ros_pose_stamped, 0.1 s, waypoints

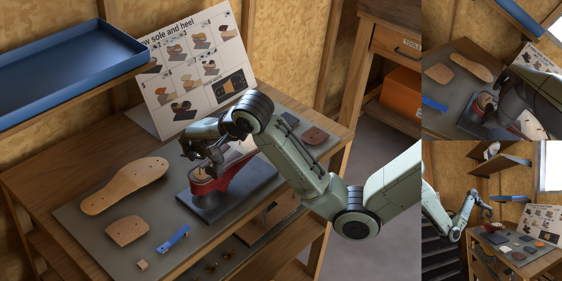R 627 161 951, 3 3 -100, 98 -22 2, 24, tips 22 26 129, 22 87 130, 8 52 87, -13 48 77. Camera 98 874 1808, 43 -62 -66, -82 -58 1
pose: {position: {x: 0.6274, y: 0.1608, z: 0.9509}, orientation: {x: -0.781, y: -0.624, z: -0.021, w: 0.005}}
gripper: {position: 0.0242}
thumb: {thumb_x: 0.0222, thumb_y: 0.0264, thumb_z: 0.1287}
index: {index_x: 0.0225, index_y: 0.0873, index_z: 0.1302}
middle: {middle_x: 0.0080, middle_y: 0.0521, middle_z: 0.0869}
ring: {ring_x: -0.0134, ring_y: 0.0482, ring_z: 0.0771}

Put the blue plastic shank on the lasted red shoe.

pose: {position: {x: 0.6253, y: 0.1749, z: 0.9698}, orientation: {x: -0.779, y: -0.626, z: -0.018, w: 0.006}}
gripper: {position: 0.0111}
thumb: {thumb_x: 0.0222, thumb_y: 0.0364, thumb_z: 0.1287}
index: {index_x: 0.0235, index_y: 0.0773, index_z: 0.1302}
middle: {middle_x: 0.0080, middle_y: 0.0527, middle_z: 0.0898}
ring: {ring_x: -0.0136, ring_y: 0.0483, ring_z: 0.0796}
